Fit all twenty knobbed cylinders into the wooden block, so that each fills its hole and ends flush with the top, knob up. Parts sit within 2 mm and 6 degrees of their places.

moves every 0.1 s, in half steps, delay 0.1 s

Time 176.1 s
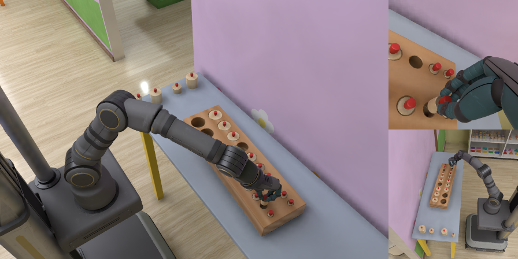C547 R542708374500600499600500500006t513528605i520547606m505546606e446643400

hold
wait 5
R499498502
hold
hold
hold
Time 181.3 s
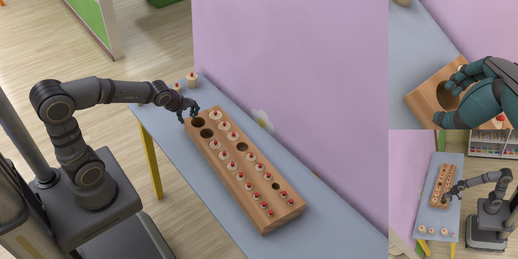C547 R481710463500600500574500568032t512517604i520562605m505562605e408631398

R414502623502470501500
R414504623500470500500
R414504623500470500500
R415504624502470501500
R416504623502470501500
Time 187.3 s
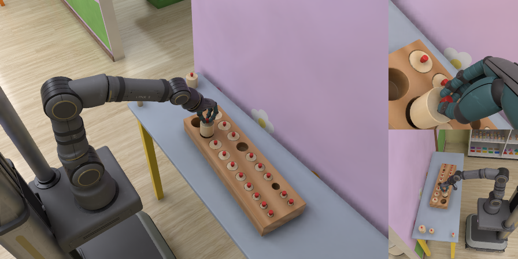C547 R502701447500600500584500554006t513529604i520547606m505548605e413631400

Rt500504499
hold
hold
R500500503
hold
hold
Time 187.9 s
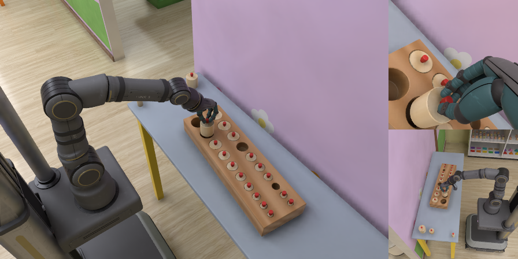C547 R502701447500600500584500554006t513529604i520547605m505548605e413631400

hold
hold
R500502497503500500500
R500506497506500499500
R500512497
R501518498
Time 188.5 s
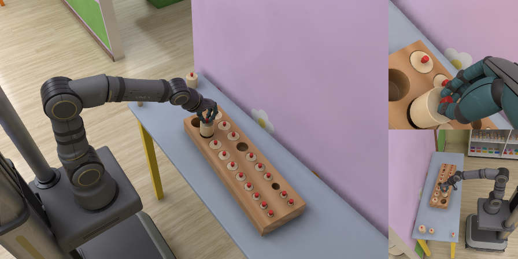C547 R501702447501600501584499554006t513529604i520547605m505548605e413631399

R500528500
R500536500
R500540500
R501542498
R501542498
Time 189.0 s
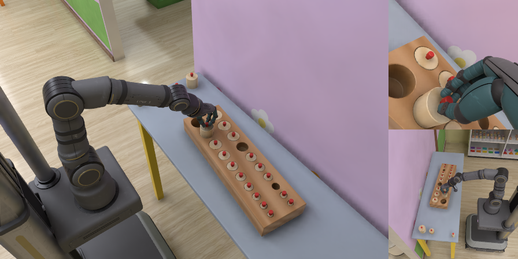C547 R501708447501600502584498554006t513529604i520547605m505548605e415631401

R503542500
R503534500
R500524500
R500512500
hold
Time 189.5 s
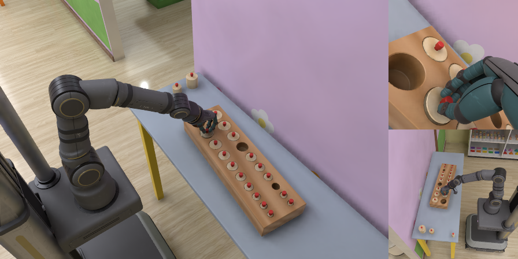C547 R501715447501600502584498554006t513529604i520547605m505548605e417632402

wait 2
R503502500t500503499
Rt500501500i500499500m500499500
Rt500499500i500501500m500501500
R500502500t500499500i500502500m500502500
Rt500498500i500503500m500503500
R500498500t500498500i500503500m500503500
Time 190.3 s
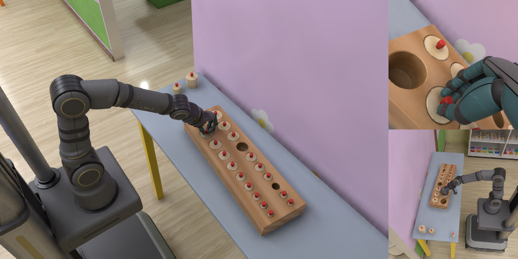C547 R501715447501600502584498554010t512527605i520549605m505550605e417632402

R500486500t500495500i500507500m500506500
R499472504t500490500i500512500m500510500
R491470524500496500500t500492500
R481476549499492502500
R466488583499486502500
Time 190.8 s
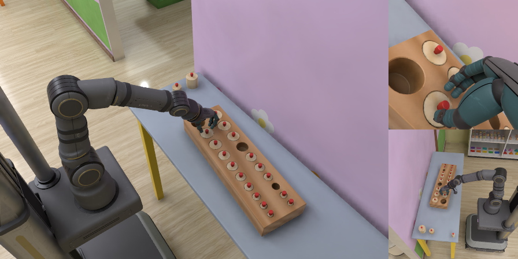C547 R500711450501600502583498555030t512518605i520561605m505561605e416632402

R455498610499480502500
R448504628497478500500
R443508637497476500500
R442510641498476499500
R442512641500476500500
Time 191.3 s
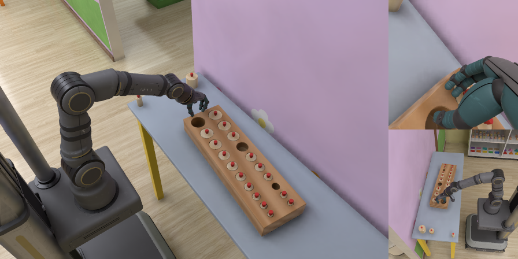C547 R491712474500600500575500567032t512517605i520562605m505561605e419633408

R441512640500476500500
R442512638502476501500
R442512638502476501500
R442512638502478501500
R443514637500478500500
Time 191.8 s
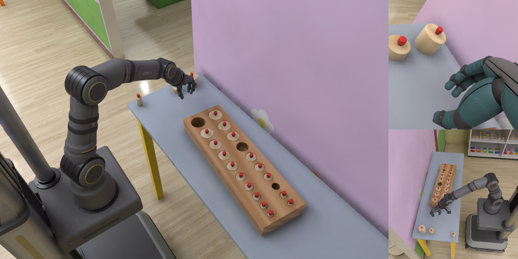C547 R480714501500600500563501578032t512517605i520562605m505561605e424637420

R446516631501478498500
R452520610501480498500
R462522585503484500500
R477518551
R490510525
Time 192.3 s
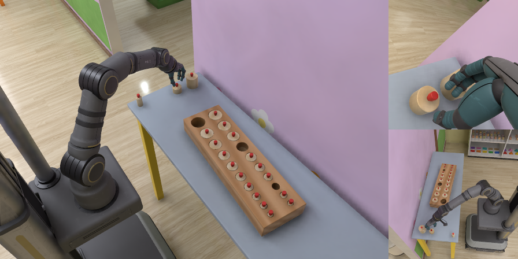C547 R471718522500600500553500585032t512517605i520562605m505561605e427644432

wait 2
R501500498500500500500
R501500498
R501502498t501504500i500497500m500497500
R503510497t501506500i500495500m500495500
R504520498t500506500i500495500
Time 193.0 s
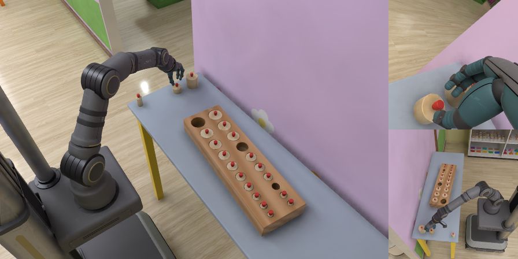C547 R471719524500600500552500585028t513519605i520560605m505560605e427645433

R505528497t500505500i500495500m501495500
R504528498t500505500i500495500m501495500
R501520498t500504500i500495500m500495500
Rt500505500i500495500m500495500
Rt500505500i500494500m500495500
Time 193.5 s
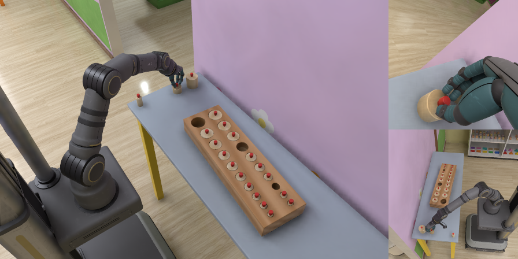C547 R471724523500600500552500585013t513527605i520552605m505552605e428646435

Rt500505500i500494500m500495500
Rt500501500i500494500
Rt500505498i499498499m500498499
hold
hold
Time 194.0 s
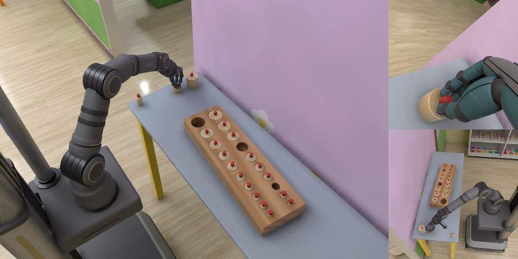C547 R471724523500600500552500585007t513529605i520548606m506548606e427646435

hold
hold
R501498498
R503498497
hold
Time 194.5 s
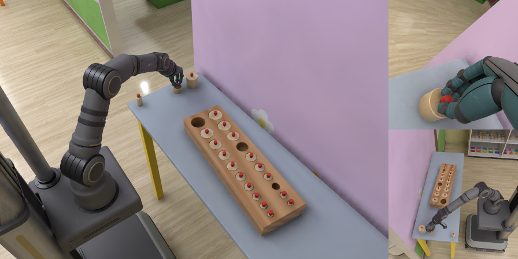C547 R471724523500600500552500585007t513530604i520549606m506549606e428646435

hold
hold
R501478498
R504456495
R514426480500504500500
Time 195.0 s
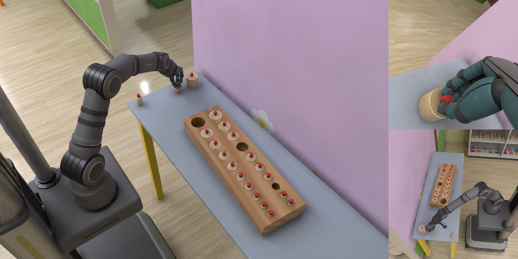C547 R471721523500600500552500585007t513530604i520549606m506549606e427646434

R526408462500508500500
R544404433500514500500
R560416410500518500500
R571438393499522502500
R579458384500524500500
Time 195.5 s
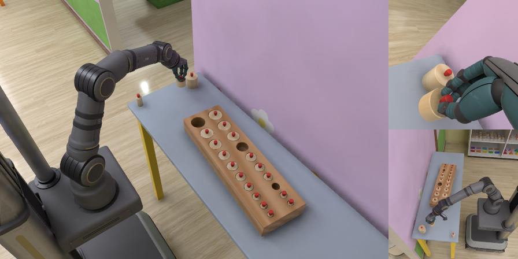C547 R479705511500600500560500580007t513530604i520549606m506549606e425639423

R582474379499526502500
R583482375500526500500
R585486373500528500500
R585488373500526500500
R585488373500526500500
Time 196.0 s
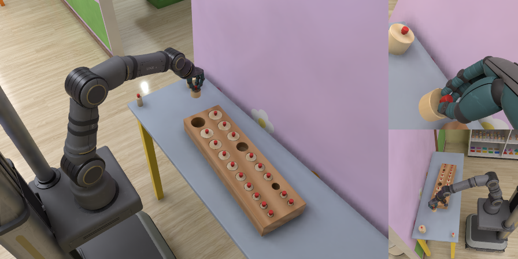C547 R495701486500600501573500568007t513530604i520549606m506549606e423635413

R586490374499526502500
R583490375497526500500
R583490375498528499500
R583490375498528499500
R585490373500526500500
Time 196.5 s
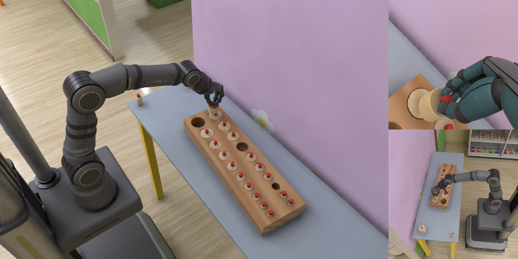C547 R511699462500600500584500554007t513530604i520549606m506549606e424634408

R585492376500526500500
R585496376500526500500
R581506380500526500500
R575522388500524500500
R556538414500518500500
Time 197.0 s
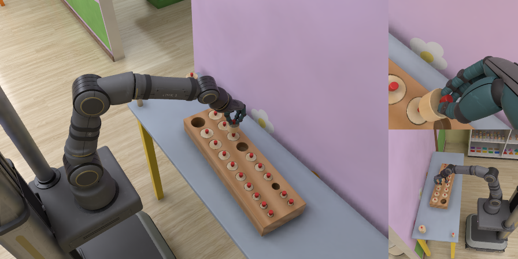C547 R527700438500600500592500539007t513530604i520549606m506549606e430636406

R538548443498512499500
R520540469
hold
hold
hold
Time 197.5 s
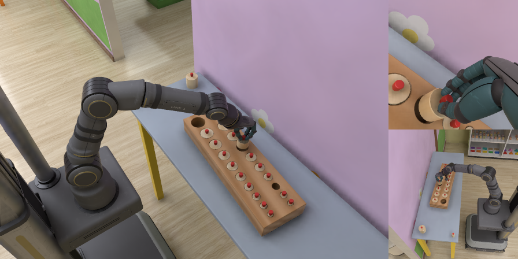C547 R532706430500600500594500534007t513530604i520549606m506549606e434637406

hold
hold
hold
R500500503
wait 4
R498502499500500497500
R497506497499500494500
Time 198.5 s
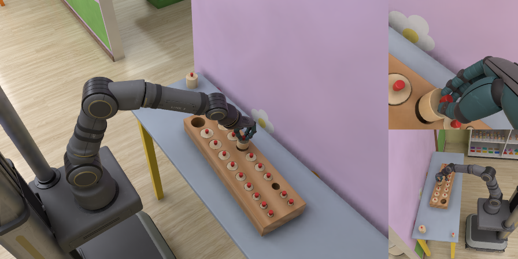C547 R532706430500600500594500534007t513530604i520549606m506549606e434637406

R497512497t501503499i500497499m499497498
R498520499501500496500
R501526498
R501530498t500504499m500499500
R501532498
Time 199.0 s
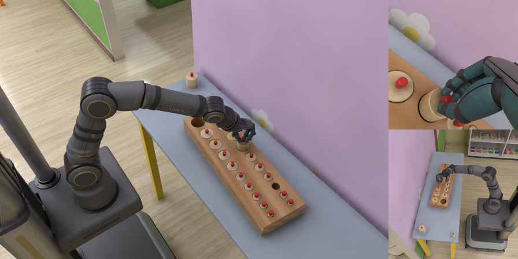C547 R531709430503600500594497534006t513529604i520549605m505547604e434637406

R500532500
R500526500
R502520501
hold
hold
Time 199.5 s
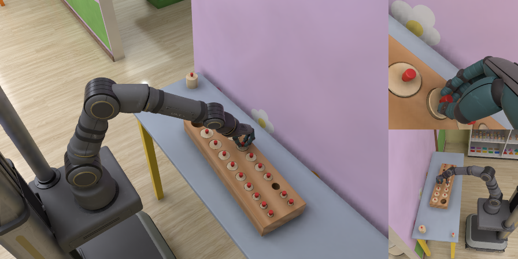C547 R531715430503600500594497534006t513529604i520549605m505548605e436638406

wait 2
R500500500t500503499i499498499
R500502500t500501500i500499500m500499500
Rt500499500i500501500m500501500
Rt500498500i500501500m500502500
Rt500498500i500502500m500503500
R500498500t500497500i500503500m500503500
R500486500t500494500i500506500m500506500
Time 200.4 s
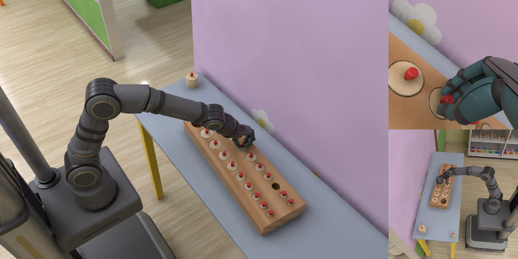C547 R531715430503600500594497534011t513527604i520551606m505551605e436638406

R500474503t500487500i500511500m500511500
R491468521500496503500t500491500
R480472543500492503500t500495500
R467480576500486503500
R457486601500482503500
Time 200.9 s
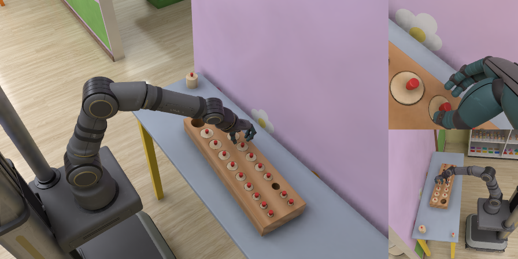C547 R529711436502600500593498537032t512517604i521562606m505562605e433637407

R447492619500480503500
R444496627500478503500e484500536
R441498630500478503500e487502538
R442500633500478503500e491506539
R442500633499478502500
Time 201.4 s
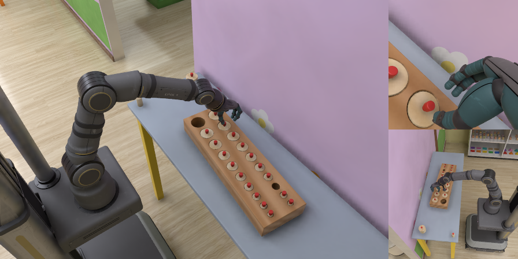C547 R519710460500600500587500550032t512517604i521562606m505562605e430637413

R443500631499478502500
R441500630500478500500
R441500630502478501500
R440500632502476501500
R440500632502476501500
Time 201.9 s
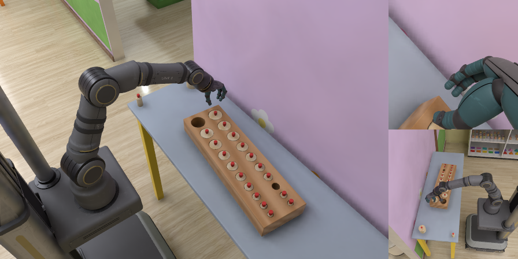C547 R507710486500600500578500562032t512517604i521562606m505562605e430640421

R442500633500476500500
R443500631501478498500
R443500631501478498500
R441500630501478498500
R443502628502478501500
